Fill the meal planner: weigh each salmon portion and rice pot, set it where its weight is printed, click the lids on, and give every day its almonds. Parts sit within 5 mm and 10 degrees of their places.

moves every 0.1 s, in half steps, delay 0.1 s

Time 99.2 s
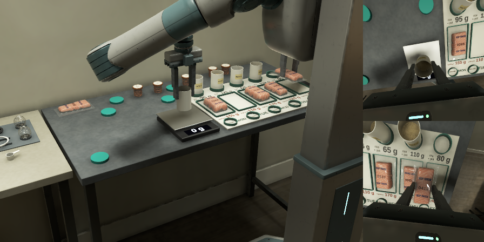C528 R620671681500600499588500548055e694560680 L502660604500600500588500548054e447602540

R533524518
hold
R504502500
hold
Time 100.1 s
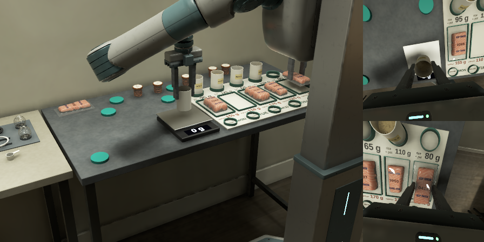C528 R626676684500600500588500548055e696561679 L502660604500600500588500548054e447602540

R498536496 L499544494
R498540496 L500542496
R499536498 L501528497
R499528498 L502514499502500499522
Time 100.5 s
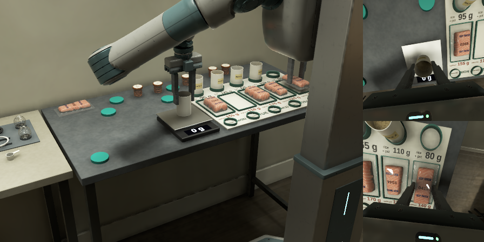C528 R625681684500600500588500548055e694565679 L501667604500600500588500548054e449605538

hold
R501506497
hold
R501502497501500502510
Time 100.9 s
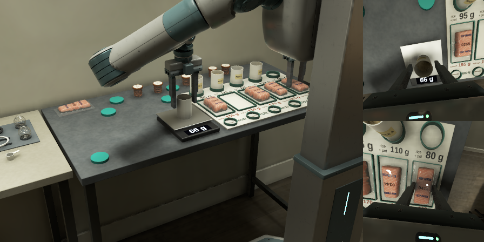C528 R625684684500600500588500548055e693566680 L502668604500600500588500548076e449605537

R501502497501500502508
hold
hold
L499496498
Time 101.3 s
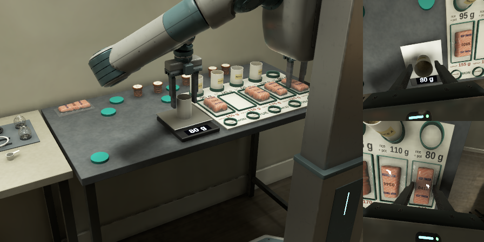C528 R625685684500600500588500548063e693566679 L502668604500600500588500548076e449605537

L499482498
R499494498 L498462496
R499480498 L496432495
R499458498 L489410490
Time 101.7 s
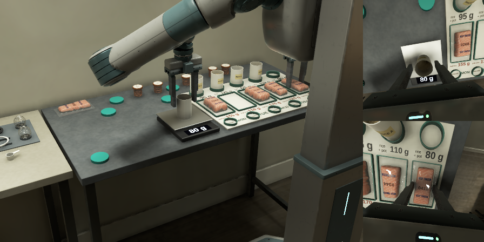C528 R625685684500600500588500548063e694566679 L501665604500600500588500548076e448603538

R498422496500500500500e514458498 L469404481
R491396491 L448416469
R473382480 L422440455498500501500
R453386465500500500503 L404464445
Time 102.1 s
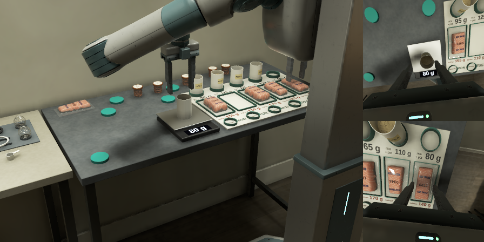C528 R625672684499600500588500548063e697558679 L496650601500600500588500548076e442593533

R429400452 L392490438
R410418440 L387508438
R397436435e403480547 L385522439
R392450429499500498504 L386530441
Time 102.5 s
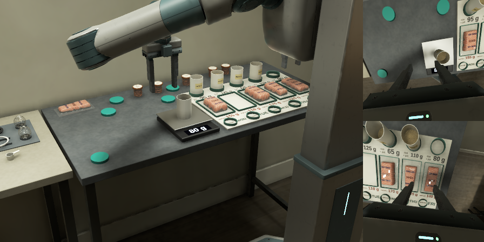C528 R613656676499600501588500548066e689554683 L479648591500600500588500548076e439582514

R387460427 L391536441
R386468425 L399538444
R385476423 L418534452
R387482423498500501504e354504528 L439526464
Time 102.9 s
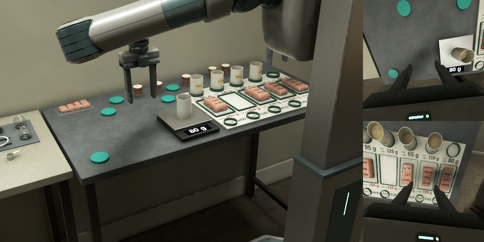C528 R594650664500600501588499548070e667553690 L461655582501600499588500548076e439572500

R387486423 L466516478
R386488425 L484506490
R385492423 L496500497
R385496423
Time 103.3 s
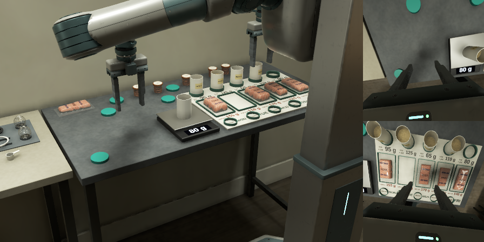C528 R575648652501600500588499547074e642555692 L455658578500600500588500548076e439570497

R385498423
R385498423e353518474
R385500423e356516466
R385502423e362512460
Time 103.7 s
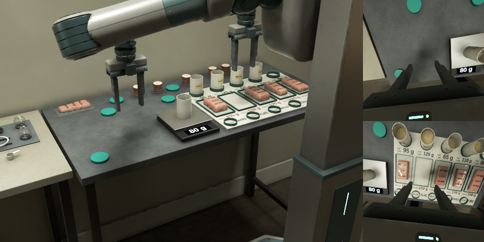C528 R556648639501600500588499548074e617558689 L455658578500600500588500548076e439570497

R383504424
R385506423
R385508423
R385508423
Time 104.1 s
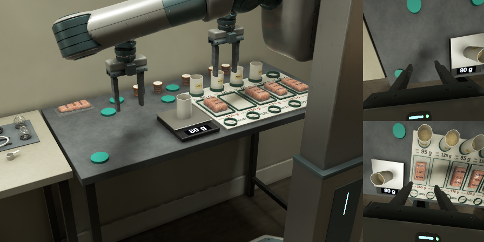C528 R539648628501600500588499548074e600560682 L455658578500600500588500548076e439570497

R385508423
R386510425
R388512426
R392512429
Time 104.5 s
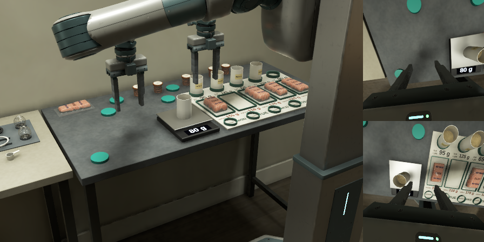C528 R517650614501600500588499548074e577564667 L455658578500600500588500548076e439570497

R410510440
R433506456
R463504473
hold
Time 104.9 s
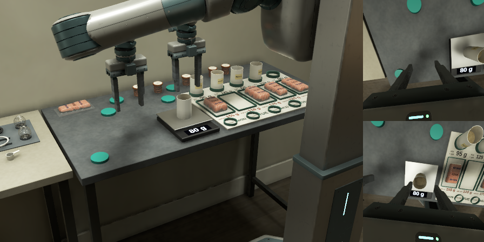C528 R503652605501600500588499548074e566566657 L455658578500600500588500548076e439570498

hold
hold
R502498499
hold
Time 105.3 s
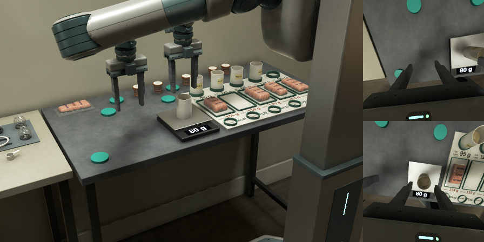C528 R502653604500600500588500548074e566566656 L455658578500600500588500548076e439570498

R502506499
R503518501
R504540503
R504562503
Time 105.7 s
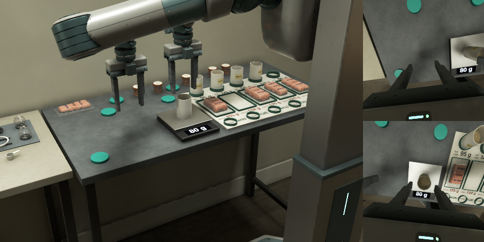C528 R501654604500600500588500548074e566567656 L455658578500600500588500548076e439570497

R505572502
R504564500
R503546501
hold
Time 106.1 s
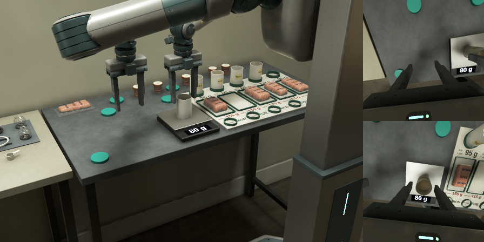C528 R501665604500600500588500548074e566575654 L455658578500600500588500548076e439570497

hold
R504502498
hold
R504498498500500500473
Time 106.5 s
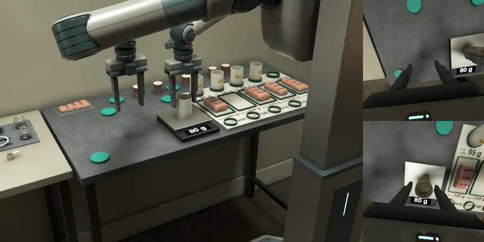C528 R501668604500600500588500548074e567576654 L455658578500600500588500548076e439570497

hold
hold
hold
hold
